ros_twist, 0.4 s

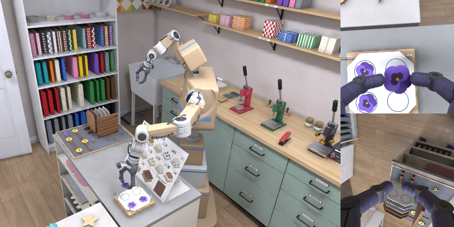R 422 -208 1190, 42 -7 -91, -68 63 -37, 12, tips 0 -14 146, 0 14 146. L 383 672 964, 27 21 -94, 62 -78 0, 32, tips 0 25 130, 0 -24 131. Base. Camera 163 1826 2031, 0 -88 -48, -100 -3 5

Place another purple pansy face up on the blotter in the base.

right_twist: {linear: {x: -0.006, y: 0.006, z: 0.003}, angular: {x: 0.00, y: -0.01, z: 0.00}}
right_gripper: {position: 0.012}
right_thumb: {thumb_x: 0.000, thumb_y: 0.000, thumb_z: 0.000}
right_index: {index_x: 0.000, index_y: 0.000, index_z: 0.000}
left_twist: {linear: {x: -0.005, y: 0.004, z: -0.001}, angular: {x: 0.00, y: -0.01, z: 0.00}}
left_gripper: {position: 0.017}
left_thumb: {thumb_x: 0.000, thumb_y: 0.000, thumb_z: 0.000}
left_index: {index_x: 0.000, index_y: 0.000, index_z: 0.000}
cmd_vel: {linear: {x: 0.000, y: 0.000}, angular: {z: 0.000}}
